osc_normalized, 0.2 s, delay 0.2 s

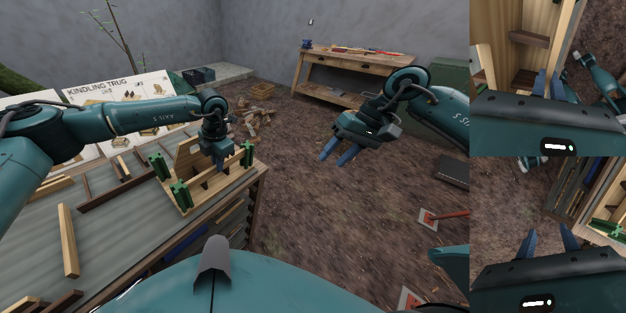R 400 -311 184, -1 31 -95, 20 93 30, 46. L 466 13 119, -1 1 -100, -80 -60 0, 11. Base. Head -6 43. Camera 112 -8 489, 73 -7 -68, -10 -100 0

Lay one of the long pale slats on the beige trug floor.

[0.000, 0.000, 0.000, 0.000, 0.000, 0.000, 0.16, -0.001, 0.000, -0.125, 0.000, 0.000, 0.000, 1.00, 0.000, 0.000, 0.000, 0.000, 0.000]
